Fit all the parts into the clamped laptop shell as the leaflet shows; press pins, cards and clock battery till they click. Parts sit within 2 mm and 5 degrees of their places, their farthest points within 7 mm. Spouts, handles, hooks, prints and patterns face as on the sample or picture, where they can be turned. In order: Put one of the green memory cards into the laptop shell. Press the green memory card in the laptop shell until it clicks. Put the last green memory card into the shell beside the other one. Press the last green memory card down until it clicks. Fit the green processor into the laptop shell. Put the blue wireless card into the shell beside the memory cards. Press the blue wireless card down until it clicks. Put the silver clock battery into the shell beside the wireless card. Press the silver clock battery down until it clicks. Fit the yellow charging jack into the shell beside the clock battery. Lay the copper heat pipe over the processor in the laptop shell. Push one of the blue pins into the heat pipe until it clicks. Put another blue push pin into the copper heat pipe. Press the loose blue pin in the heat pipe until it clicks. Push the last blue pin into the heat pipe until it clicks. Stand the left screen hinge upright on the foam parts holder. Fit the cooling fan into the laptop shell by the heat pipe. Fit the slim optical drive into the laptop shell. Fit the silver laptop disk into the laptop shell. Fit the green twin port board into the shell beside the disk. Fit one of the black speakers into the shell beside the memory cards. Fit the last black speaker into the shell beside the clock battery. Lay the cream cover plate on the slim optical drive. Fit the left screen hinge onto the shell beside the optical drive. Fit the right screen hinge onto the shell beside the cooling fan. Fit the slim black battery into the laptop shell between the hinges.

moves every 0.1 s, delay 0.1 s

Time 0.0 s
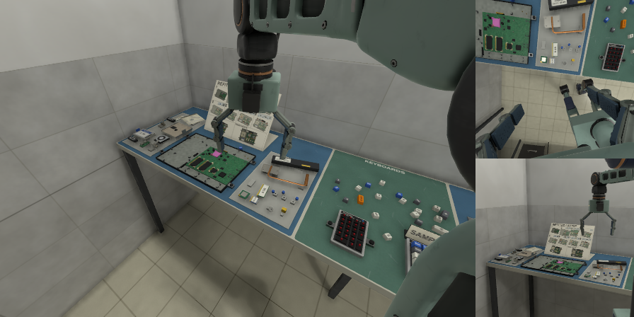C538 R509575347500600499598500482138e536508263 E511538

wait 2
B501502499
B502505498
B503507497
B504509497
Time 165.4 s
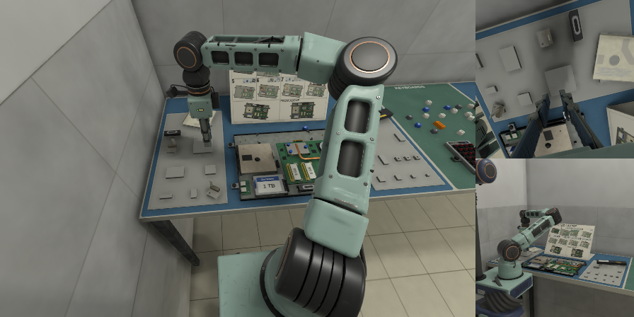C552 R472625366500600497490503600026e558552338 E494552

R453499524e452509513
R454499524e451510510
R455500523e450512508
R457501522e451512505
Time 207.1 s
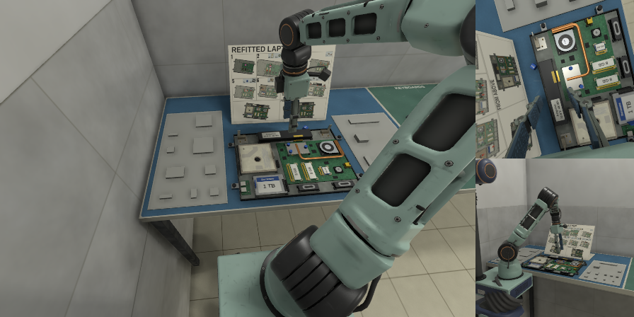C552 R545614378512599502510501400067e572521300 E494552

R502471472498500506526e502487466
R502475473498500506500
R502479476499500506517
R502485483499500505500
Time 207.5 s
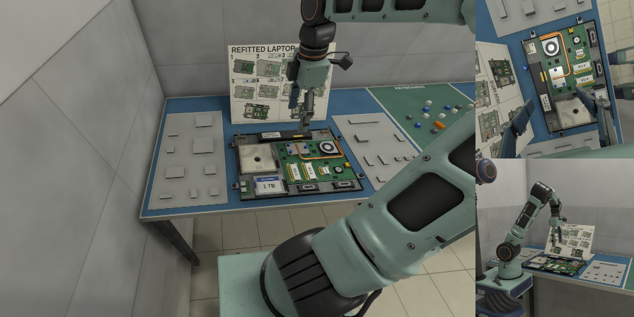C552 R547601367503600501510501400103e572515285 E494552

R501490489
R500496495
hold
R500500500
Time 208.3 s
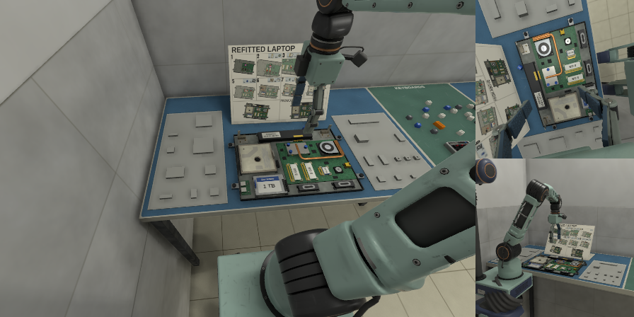C552 R547596362499600500510501400110e572513278 E494552

hold
hold
hold
hold
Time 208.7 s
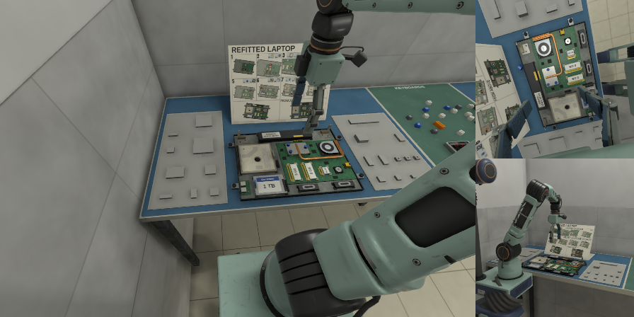C552 R547596362499600500510500400110e572513278 E494552

hold
hold
hold
hold
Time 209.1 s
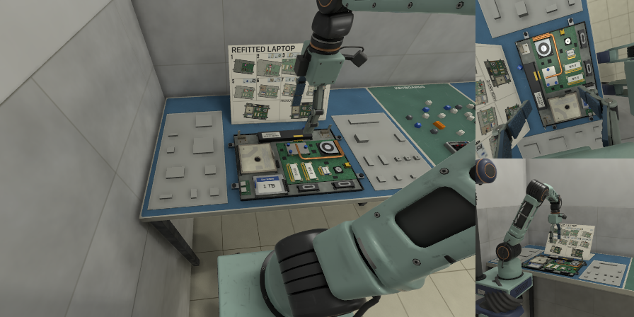C552 R547596362499600500510500400110e572513278 E494552

done
